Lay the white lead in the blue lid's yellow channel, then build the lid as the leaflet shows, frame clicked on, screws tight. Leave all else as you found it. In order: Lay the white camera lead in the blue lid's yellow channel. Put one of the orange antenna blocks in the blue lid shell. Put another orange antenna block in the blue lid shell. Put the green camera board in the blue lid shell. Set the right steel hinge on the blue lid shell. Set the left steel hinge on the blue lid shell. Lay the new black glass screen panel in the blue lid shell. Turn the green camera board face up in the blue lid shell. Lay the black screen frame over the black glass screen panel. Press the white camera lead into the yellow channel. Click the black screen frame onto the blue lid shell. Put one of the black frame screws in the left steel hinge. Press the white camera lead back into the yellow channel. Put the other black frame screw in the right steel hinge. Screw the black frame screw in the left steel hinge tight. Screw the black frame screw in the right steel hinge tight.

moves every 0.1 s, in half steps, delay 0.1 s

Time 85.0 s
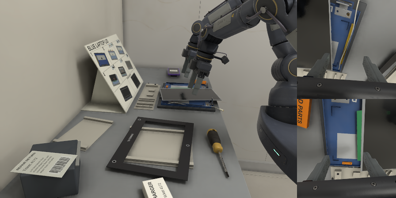C522 R548584531474597499503500400070e616482495 L547584470474597499504500400070e581499400

R498498482 L498500484 B500493499
R497498480 L497498480 B500492499
R497498480 L497498478 B499491499
R499498478 L499498476 B499490498
R498496472 L498498474500498500500 B499489498
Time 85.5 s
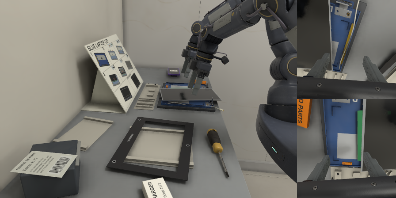C522 R548584531474597499503500400070e617482497 L547584470474597499503500400070e581498401

R496498472 L498498474 B500488498
R495498470 L497498470 B500487498
R494498466500498500500 L496498466 B500486498
R496498466 L496498466 B499485498
R496496464 L496498464 B499484498
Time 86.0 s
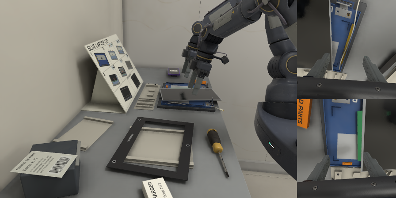C522 R548584531474597499503500400070e619481502 L547584470474597499503500400070e582495402

R496498464 L496498464500498500500 B500484498
R493498461 L495500462 B500483498
R491498461500498500500 L495500460 B499483498
R493498461 L497498460 B499483497
R497498460 L497496460 B499483497
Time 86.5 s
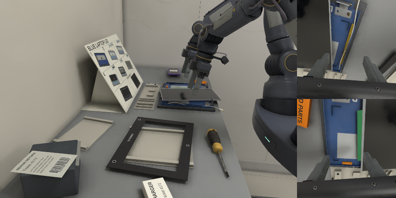C522 R548584531474597499503500400070e622480509 L547584471475597499503500400070e583492405

R494498458 L497498460500498500500 B500482497
R493498461500498500500 L495500460e497494470 B500481498
R493498461 L495500460 B500482498
R493498459 L495498460 B499483498
R494498458 L497498460 B499483497
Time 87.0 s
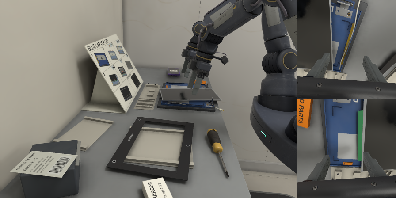C522 R548584531474597499503500400070e623479516 L546584471474597499503500400070e584489406

R495498462 L497498462500498500500 B499483497
R494498464500498500500 L495500462 B499483498
R493498463 L496498464 B500483498
R496498464 L496498464 B500484498
R496500466e492498481 L496498466 B500485498
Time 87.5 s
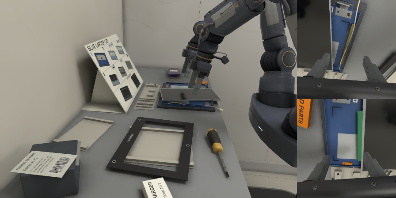C522 R548584531474597499503500400070e624479522 L547584471475597499503500400070e587487409

R497498468 L497498468 B499486498
R495498470 L497498470500498500500 B499487498
R496498472 L498500472 B499488498
R496498474500498500500 L498500474 B500489498
R497498476 L499500476 B500490498
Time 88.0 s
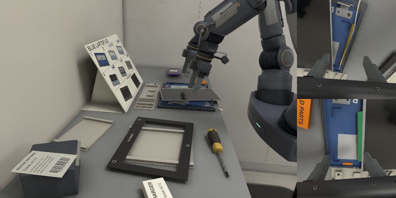C522 R548584531474597499503500400070e624479526 L547584471475597499503500400070e589486411

R497498480 L498498482 B500491499
R498498482 L500498484 B500492499
R499498486 L501498485 B500493499
R499498488 L499498488 B500495499
R500498492 L500498490 B500496500
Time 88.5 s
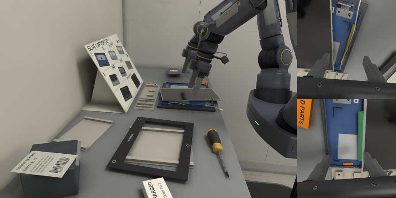C522 R548584531475597499503500400070e624478529 L547584471475597499503500400070e591485413

R501498494
L501500496
hold
hold
hold
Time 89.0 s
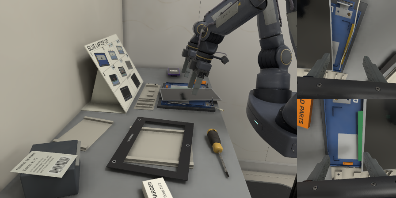C522 R548584531475597499503500400070e624478529 L547584471475597499503500400070e591485413

R498500492500492498500 L507500505502492500500
R492502483499480496500 L515502511502480498500
R481504470499462494500 L526504523503462497500
R472506459496446493500 L534506533505444497500
R465508446494430491500 L545508545505428497500
R461510439492422492500 L550508550505418495500
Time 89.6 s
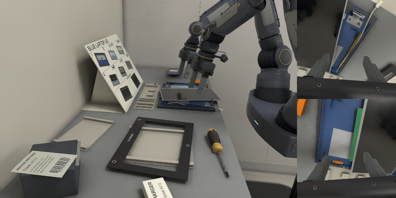C522 R544585526480598492528498404070e619480530 L551585475477597496528502404070e592485419

R459510436489418496500 L555508551503414497500
R456508434485416499500 L555510551502412500500
R456508434482416502500 L555510553501412504500
R459508436479418505500 L553510551499412504500e519516572
R462508441479424509500 L550508548497418507500e517518566
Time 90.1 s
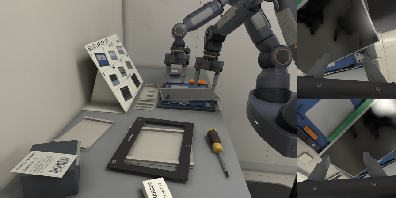C522 R533588510496596473584488447070e602491534 L565588489486598484586504450070e596487438

R465506445478432511500 L547508545497424507500e520518561
R474504459482450510500 L539506534497442507500e529512553
R484502473487466507500 L528504522499460504500e532508542
R493498485 L514500509498480502500e526502525
R498498492498494502500 L505498503e515500513
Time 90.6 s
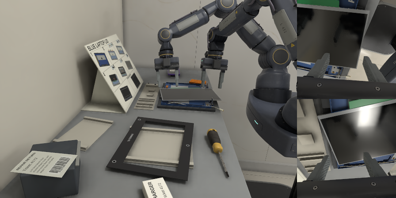C522 R525589498508590458600490498070e589502537 L575590499493597475600508505070e603490452

Le507500505
hold
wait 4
L502500498
L501500496
hold
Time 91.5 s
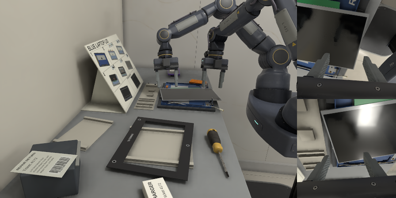C522 R524589498508590458600491501070e589503537 L575590499494597475599509508070e605490454

hold
hold
R502504498 L500504498
R502512500 L500512498e507504511
R502522500 L500522498e513506520
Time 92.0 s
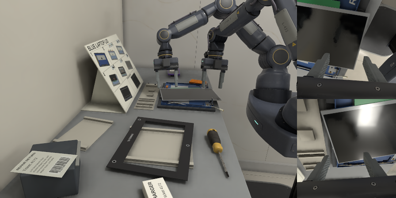C522 R524590498508590458600491501070e589503537 L575591499494597475599509508070e605490454

R504528499 L500526500e516508525
R504526499 L498526500502498502500e513510522
R502522502 L500522498e510508518
R502514500 L500512498e509506512
R504506499 L500504498e509504510
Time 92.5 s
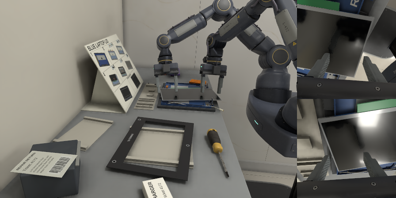C522 R524596498508590458600491501070e587505537 L575597499494597476599509509070e608492459

R506502499 L498502498e508504508
R506498499 L498500498e506502509
R508498498 L496498499e503502505
R508498498 L495498497
R508498498 L493498497
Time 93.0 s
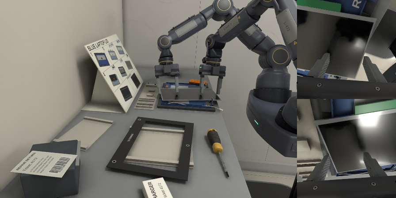C522 R525597498508590458600492501070e587505538 L574598499494597476599509509070e611493461

R510498498 L491498496
R512498497
L491498496
hold
R512500497501500496500
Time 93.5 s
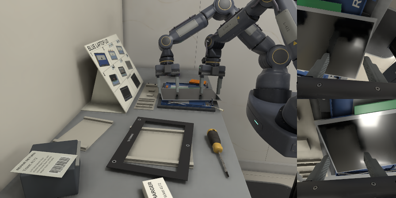C522 R526597498506590458600493501071e588504538 L573598499495597476599507509071e610493461

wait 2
L489496498
R512498497 L489494498
R512494497 L491490498
R512488497 L491486496
R512482499 L491480496
R512478499 L491474496501502504500
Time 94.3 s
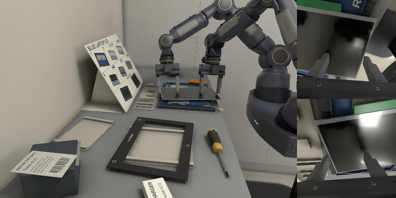C522 R526596498506590458600493500071e588503538 L573597499495597476599507509071e610492460

R511474504499506496500 L488470494501506504500
R510474506499512496500 L488470491499510504500
R509478514501518496500 L486474485499518504500
R511482520501524494500 L485480481501524504500
R510488526499530494500 L482486475501530506500
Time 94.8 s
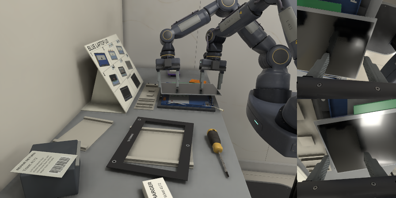C522 R525590500503590457599493492071e592500539 L573591498494597475600507501071e611490457

R513494530499536496500 L479490472501538506500
R515498531499538496500 L477494472501540504500
R517498531499542496500 L475496473503542503500
R519500530499542494500 L472496478503542505500
R521500530499542494500 L470494478503542505500
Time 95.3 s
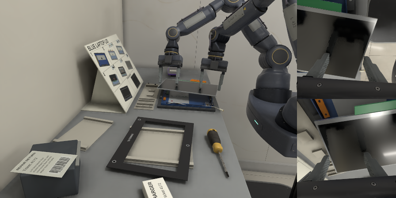C522 R526588509489590458592494462071e599495541 L570589491487597479595507469071e610486449

R525500527499540496500 L471494480501542506500
R526500525499542496500 L467496481503542503500
R527498520497540497500e531478491 L468496485503542503500
R527498520497540497500 L464496488503542503500
R531500518497540497500 L465494492503542505500
